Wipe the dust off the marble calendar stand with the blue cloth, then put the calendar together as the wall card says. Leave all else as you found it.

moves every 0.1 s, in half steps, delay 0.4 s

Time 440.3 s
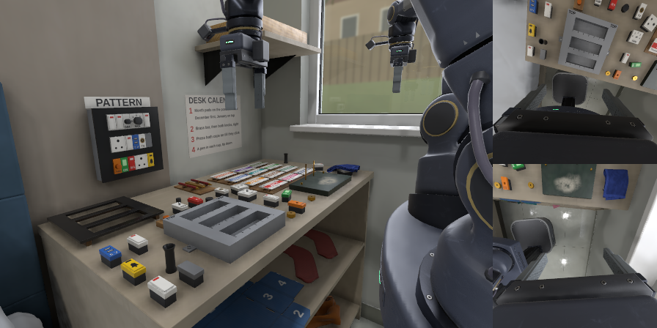C512 R624488479500600500548500588110e623427400 L503497393500600500548500588110e530432320

R502470496e498460500 L502472496e500460500
Re498476502 Le500476500
L500496498
hold
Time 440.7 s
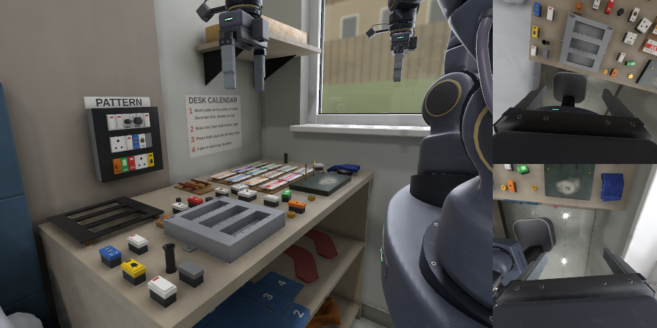C512 R624479479500600500548500588110e623417400 L502488393500600500548500588110e530423320

hold
hold
R515510485500516498460
R532524472500536496460
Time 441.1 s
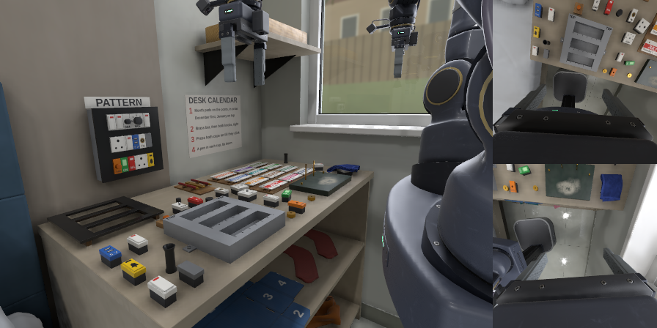C512 R624477479500600500548500588110e623412401 L502486393500600500548500588110e530418320

R552540457502556496460 L502498496
R563552446502570494460
R569558440502580492463
R569558440502580492500
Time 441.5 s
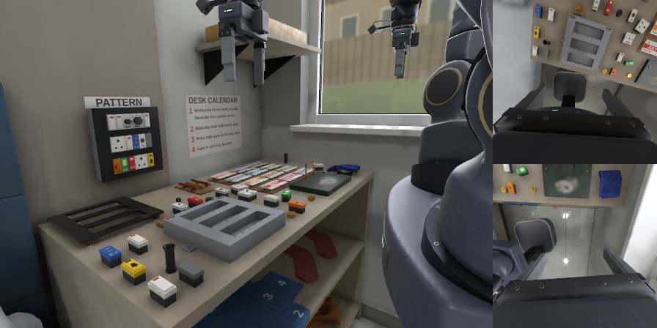C512 R626479477501600500555500584110e623412400 L502485393500600500548500588110e530418320

R571560440504580492500
R571560440506580492500
R571558440506580492500
R571558440508580492500
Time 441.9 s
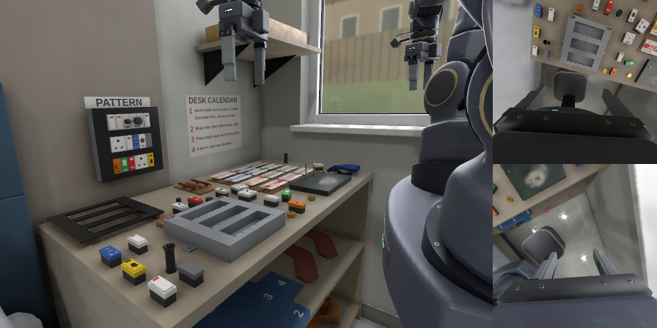C512 R639490467505600499589496546064e623411393 L503485393500600500548500588110e530418320

R569558442507578490500
R569558440509580489500
R567558442510578491500
R567558442512578491500
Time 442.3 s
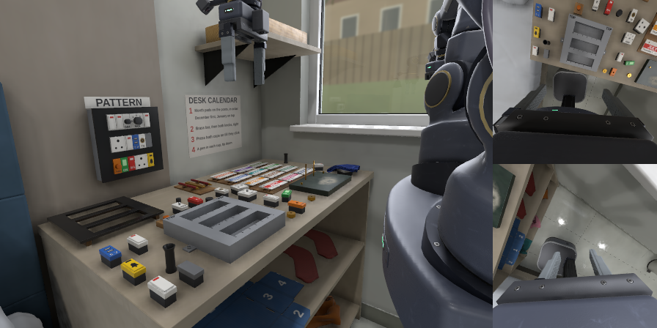C512 R653503455510599498599490490056e621410391 L503485393500600500548500588110e530418320

R571560440511580489500
R571558440513580489500
R569558442513576489500
R569560440515578489500
